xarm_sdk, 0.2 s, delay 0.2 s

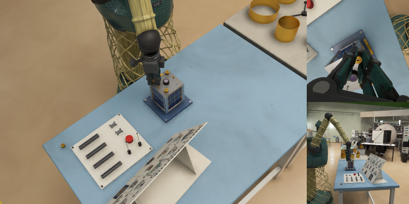R 590 -234 1044, -1 1 -100, -80 60 1, 13. Base. Camera 1339 -562 2056, -53 22 -82, 49 87 -8
arm.set_servo_cartesian([589.8, -233.7, 1043.9, 179.4, 0.1, -126.6])
arm.set_gripper_position(98)
base.move(0.0, 0.0, 0.0)

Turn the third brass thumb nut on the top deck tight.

arm.set_servo_cartesian([590.0, -233.3, 1052.4, 179.4, 0.3, -95.4])
arm.set_gripper_position(212)
base.move(-0.1, 0.1, 0.0)
